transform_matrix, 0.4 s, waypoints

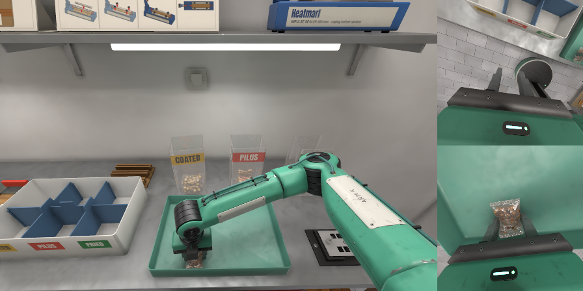R 418 22 822, 0 -1 -100, -5 -100 1, 48. L 329 471 1125, 15 0 -99, 2 -100 0, 36. Base. Head -9 34. Camera 141 -11 1441, 81 -12 -57, -15 -99 0
right matrix: 0.999 -0.052 0.005 0.418 -0.052 -0.999 -0.005 0.022 0.005 0.005 -1.000 0.822; gripper: 0.048
left matrix: 0.989 0.018 0.145 0.329 0.018 -1.000 -0.001 0.471 0.145 0.004 -0.989 1.125; gripper: 0.036
base: 0.000 0.000 0.000
head: -0.150 0.601

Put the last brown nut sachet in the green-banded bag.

right matrix: 0.999 -0.052 0.005 0.418 -0.052 -0.999 -0.005 0.022 0.005 0.005 -1.000 0.821; gripper: 0.038
left matrix: 0.988 0.025 0.150 0.329 0.024 -1.000 0.004 0.470 0.150 -0.001 -0.989 1.126
head: -0.139 0.601
